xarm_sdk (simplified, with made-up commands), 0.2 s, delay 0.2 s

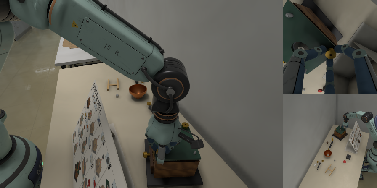R 467 -238 904, 0 -1 -100, -100 5 0, 24, tips 0 -18 146, 18 10 146, -18 10 147. Base. Camera 316 -458 1303, 30 76 -57, 93 -37 -1
arm.set_servo_cartesian([467.1, -237.5, 903.9, -180.0, -0.4, -93.1])
arm.set_gripper_position(143)
arm.move_thumb(0.0, -18.2, 146.0)
arm.move_index(17.8, 10.4, 146.3)
arm.move_middle(-18.3, 10.3, 146.7)
base.move(0.0, 0.0, 0.0)

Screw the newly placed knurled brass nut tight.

arm.set_servo_cartesian([467.3, -235.7, 903.5, -180.2, -0.2, -42.3])
arm.set_gripper_position(168)
arm.move_thumb(0.0, -21.0, 146.0)
arm.move_index(19.1, 11.2, 146.3)
arm.move_middle(-20.7, 11.5, 146.7)
base.move(0.1, 0.0, 0.0)
